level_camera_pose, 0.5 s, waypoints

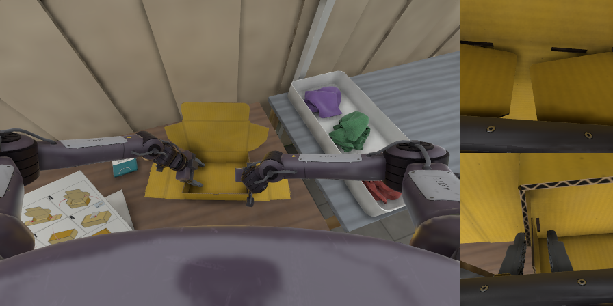R 75 710 323, 0 86 51, -100 0 1, 25. L -124 738 324, 47 88 3, 1 -4 100, 80. Base. Head 0 60. Camera 1538, 0 86 50, 100 0 0
R519678331500586551400500501025 L469685331547588503501496600080 B500500500 E500500

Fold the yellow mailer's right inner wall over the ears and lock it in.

R521664328500590543400500501025 L468689330549587500501500600080
